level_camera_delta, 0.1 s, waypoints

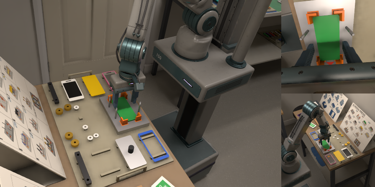R 38 682 717, -1 100 0, -89 0 -45, 63. Base. Camera 746, 9 66 75, 99 -14 0

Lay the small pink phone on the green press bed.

R494467520499500500500 B500500500
